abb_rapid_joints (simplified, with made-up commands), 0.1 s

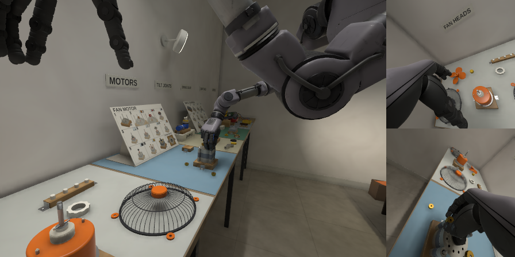R joints -27 60 107 84 -46 -52, 331 -431 104, -1 0 -100, 62 79 -1, 11, tips 16 36 124, 22 61 124, 5 63 125, -11 40 60, -27 37 55. L joints 40 -20 98 -20 -101 -3, 602 157 394, 0 0 -100, -100 0 0, 96, tips 15 12 123, 26 -105 124, 5 -106 125, -16 -106 122, -40 -102 103. Torso joints 605. Base. Camera 468 399 360, -5 -98 -20, -100 4 5
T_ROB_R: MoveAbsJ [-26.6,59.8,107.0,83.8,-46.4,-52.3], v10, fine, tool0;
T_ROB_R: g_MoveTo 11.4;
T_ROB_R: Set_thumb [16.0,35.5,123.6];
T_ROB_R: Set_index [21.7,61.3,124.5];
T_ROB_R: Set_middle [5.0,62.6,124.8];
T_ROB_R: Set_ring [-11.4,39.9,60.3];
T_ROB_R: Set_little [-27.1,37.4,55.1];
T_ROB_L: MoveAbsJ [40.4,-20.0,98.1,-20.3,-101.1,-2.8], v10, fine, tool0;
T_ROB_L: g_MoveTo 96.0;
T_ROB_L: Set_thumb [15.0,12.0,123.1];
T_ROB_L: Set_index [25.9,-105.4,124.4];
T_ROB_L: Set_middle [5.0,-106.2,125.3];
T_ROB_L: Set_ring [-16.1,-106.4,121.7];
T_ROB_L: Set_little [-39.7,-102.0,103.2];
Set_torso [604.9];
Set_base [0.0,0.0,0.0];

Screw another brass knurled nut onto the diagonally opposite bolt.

T_ROB_R: MoveAbsJ [-34.8,58.1,112.8,59.1,-33.0,-17.2], v1000, fine, tool0;
T_ROB_R: g_MoveTo 9.3;
T_ROB_R: Set_thumb [15.0,35.4,123.6];
T_ROB_R: Set_index [21.7,60.8,123.9];
T_ROB_R: Set_ring [-11.4,39.9,61.9];
T_ROB_R: Set_little [-27.1,37.4,55.8];
T_ROB_L: MoveAbsJ [40.4,-20.1,98.0,-20.4,-101.0,-2.8], v10, fine, tool0;
Set_base [0.0,-0.2,0.0];
